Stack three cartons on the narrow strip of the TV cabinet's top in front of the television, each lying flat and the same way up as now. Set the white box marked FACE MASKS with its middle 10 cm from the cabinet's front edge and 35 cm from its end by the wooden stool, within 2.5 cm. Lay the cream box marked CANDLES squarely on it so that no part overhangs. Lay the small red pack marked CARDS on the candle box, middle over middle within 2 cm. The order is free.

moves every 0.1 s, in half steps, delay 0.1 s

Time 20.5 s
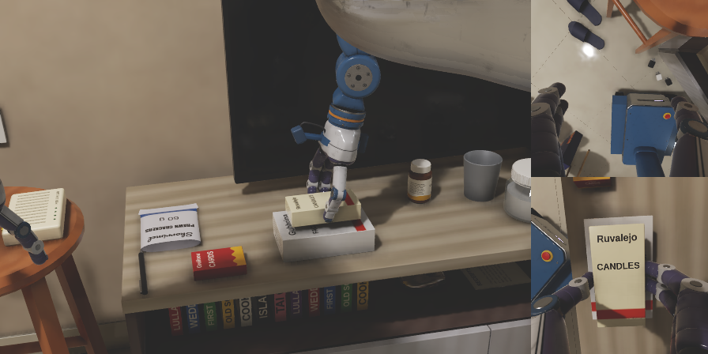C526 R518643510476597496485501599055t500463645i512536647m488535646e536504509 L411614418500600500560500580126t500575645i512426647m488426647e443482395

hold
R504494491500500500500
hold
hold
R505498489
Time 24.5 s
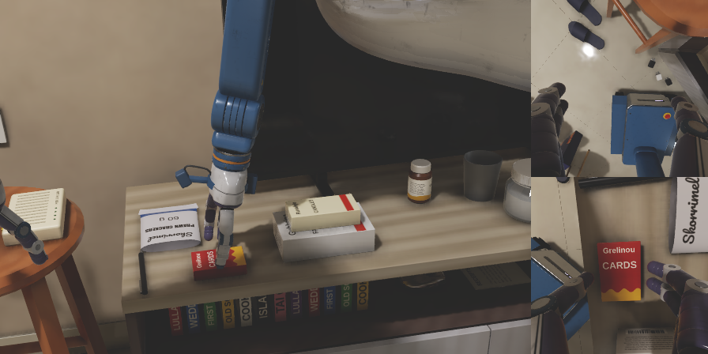C526 R473654494479598495485502599063t500460646i512540647m488540647e509519481 L411614418500600500560500580126t500575645i512426647m488426647e443482395

R517514490t500502500i500495500m500495500
R517500490t500504500i500495500m500495500
Rt500503500i500499500m500499500
Rt500506499i500496499m500496499
Rt500510498i500493499m500494499
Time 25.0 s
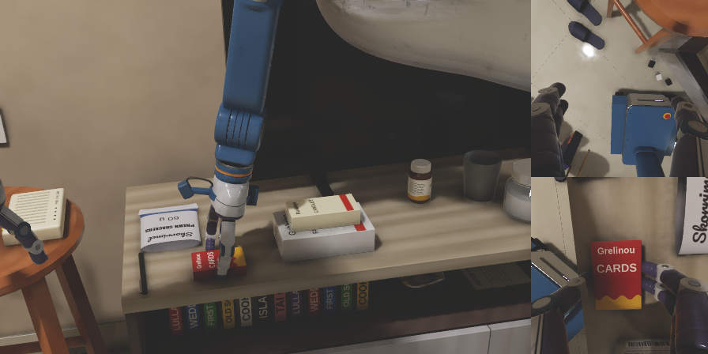C526 R473657494479598495485501599056t500461646i512534647m488534647e510522480 L411614418500600500560500580126t500575645i512426647m488426647e443482395

hold
Ri500492499m500493499
Rt500509499m500492499
hold
hold
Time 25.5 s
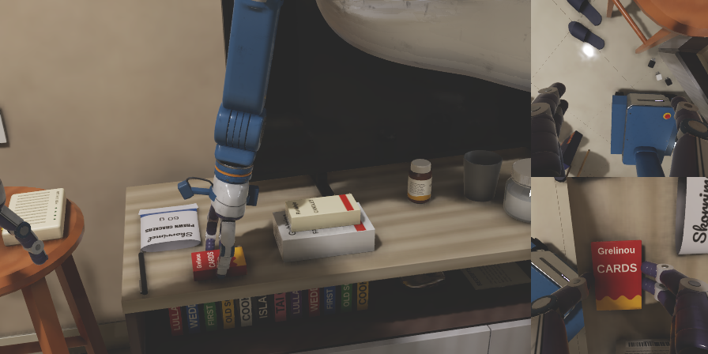C526 R473657494479598496485501599055t500461645i512533647m488533646e510522480 L411614418500600500560500580126t500575645i512426647m488426647e443482395

R517476490500500500500
R522458491500500497500
R541438495
R562424501
R577418507
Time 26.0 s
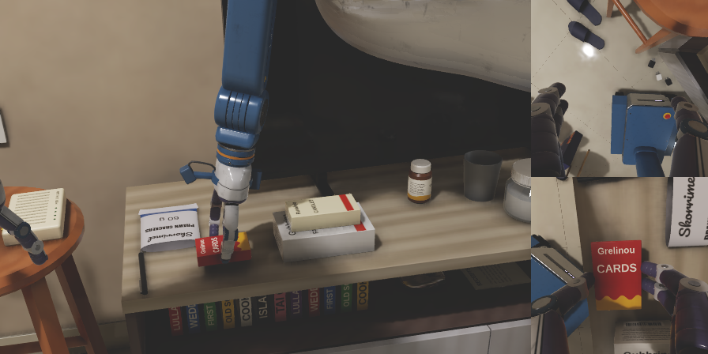C526 R477646496481598496485502599055t500461645i512533647m488533647e509510484 L411614418500600500560500580126t500575645i512426647m488426647e443482395

R587424510499500502500
R599438513
R607460517500498503500
R610476519
R609488521
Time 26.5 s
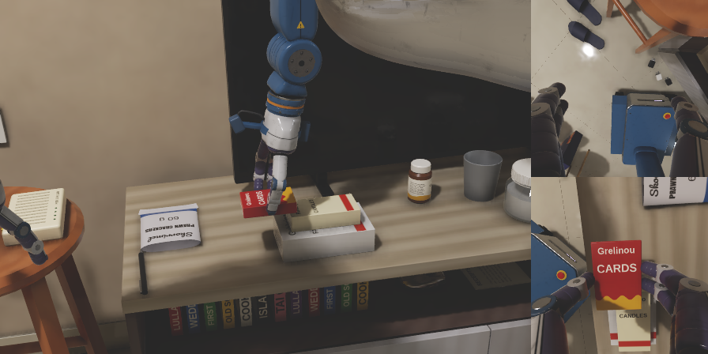C526 R502633505479598495486502599055t500461645i512533647m488533647e522494500 L411614418500600500560500580126t500575645i512426647m488426647e443482395

R602494520
R591500515
R562508506
R535514496
R515510489503500500500
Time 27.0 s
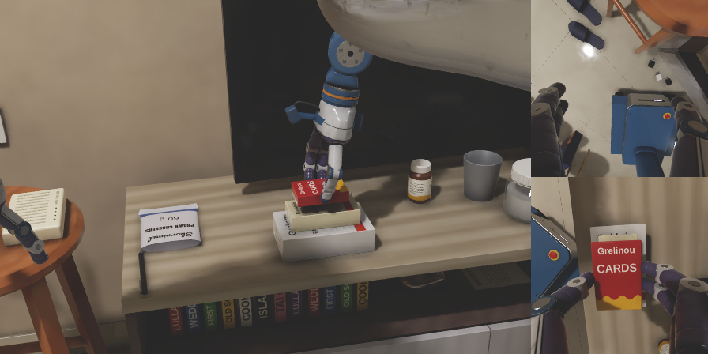C526 R518635511479598495485502599055t500461645i512533647m488533647e538497510 L411614418500600500560500580126t500575645i512426647m488426647e443482395

R507500488
hold
hold
hold
R507498488502502501500
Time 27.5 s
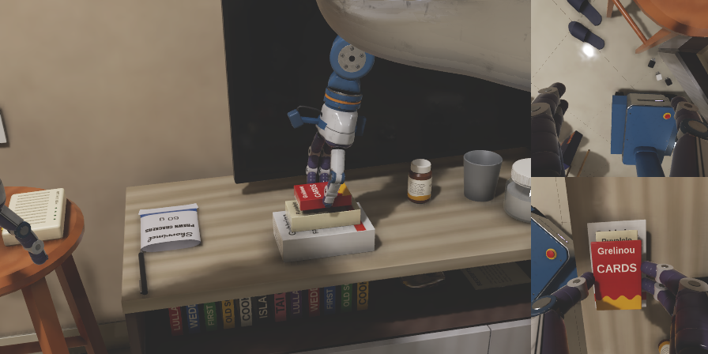C526 R518636511479598496485501599055t500461645i512533647m488533647e538497510 L411614418500600500560500580126t500575645i512426647m488426647e443482395

R507504488504502501500
R507506488
R507504488
R507500488
hold
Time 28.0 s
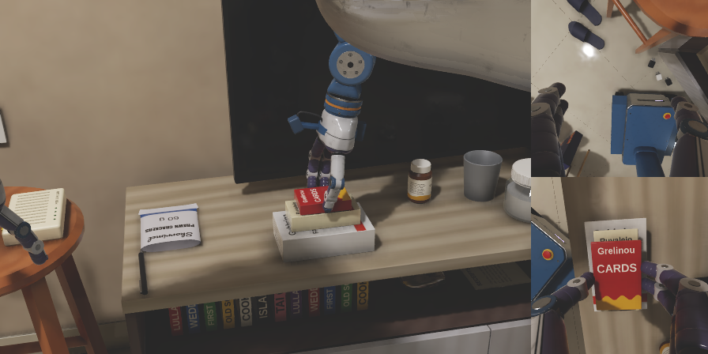C526 R518638511479598497486500599055t500461645i512533647m488533647e536500509 L411614418500600500560500580126t500575645i512426647m488426647e443482395

hold
R505494489t500507499i500494499m500495499
R505492489t500502500i500498500m500498500
Rt500499500i500501500m500501500
R505492489t500497500i500503500m500503500
R507480488499500502500t500495500i500505500m500505500
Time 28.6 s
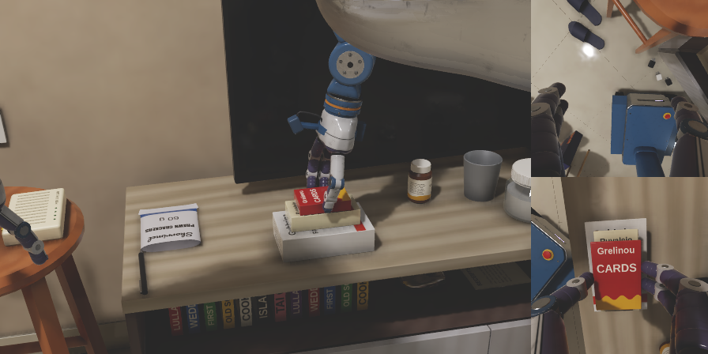C526 R518638511479598497486500599058t500459646i512535647m488535647e536499509 L411614418500600500560500580126t500575645i512426647m488426647e443482395

R508462486t500485500i500518500m500518500
R511434481499500504500t500488500i500515500m500515500
R513412475498500509500t500494500
R513406465497500515500
R516414457494498518500i500501500
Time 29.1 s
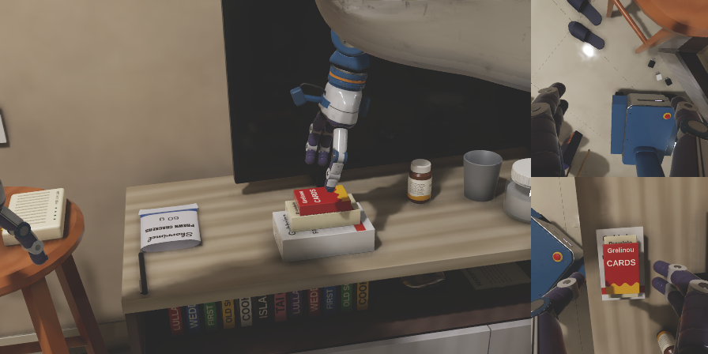C526 R518622508473596496487501599085t500448646i512550647m488550647e549485514 L411614418500600500560500580126t500575645i512426647m488426647e443482395

R517432463493498517500
R516452475493500512500
R513468482495500506500
hold
hold
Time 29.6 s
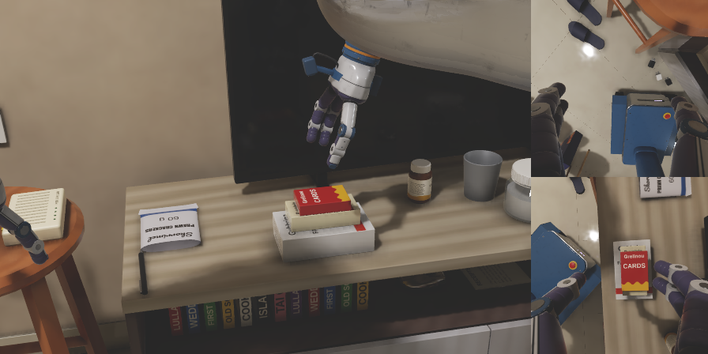C526 R518613504464593491485504599085t500448646i512551647m488550647e564481516 L411614418500600500560500580126t500575645i512426647m488426647e443482395

hold
hold
hold
R516484492
R516482492
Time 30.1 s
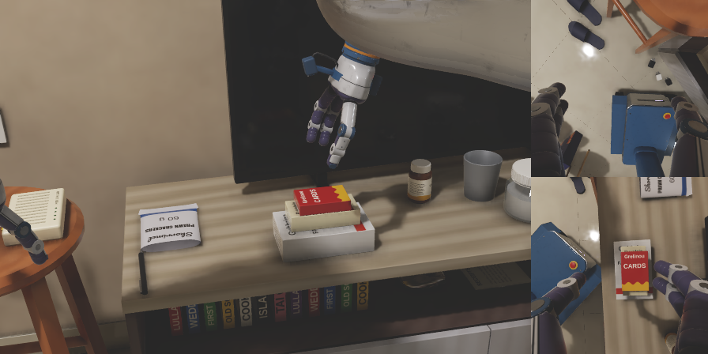C526 R519613504464593491485504599085t500448646i512551647m488550647e564481516 L411614418500600500560500580126t500575645i512426647m488426647e443482395

R516482492
hold
hold
hold
hold
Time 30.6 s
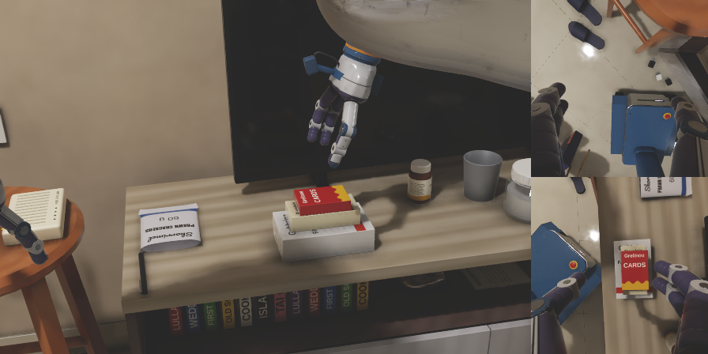C526 R519613504464593491485504599085t500448646i512551647m488550647e565481517 L411614418500600500560500580126t500575645i512426647m488426647e443482395

hold
hold
hold
hold
hold
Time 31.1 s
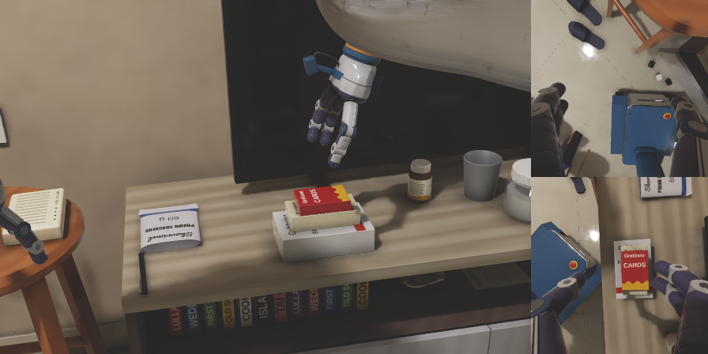C526 R519613504464593491485504599085t500448646i512551647m488550647e565481517 L411614418500600500560500580126t500575645i512426647m488426647e443482395

done
